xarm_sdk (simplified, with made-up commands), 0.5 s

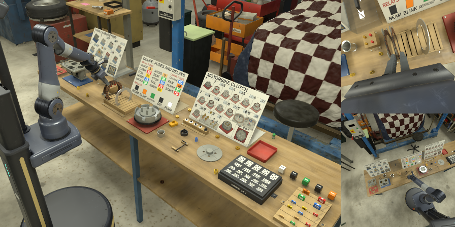R 488 101 167, 51 1 -86, -1 -100 -2, 13. Base. Camera -509 -1438 1099, 60 59 -55, 70 -72 0
arm.set_servo_cartesian([487.8, 100.8, 167.0, -178.8, -30.6, -1.0])
arm.set_gripper_position(102)
base.move(0.0, 0.0, 0.0)

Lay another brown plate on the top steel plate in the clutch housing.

arm.set_servo_cartesian([489.9, 104.7, 164.9, -179.9, -30.1, 0.0])
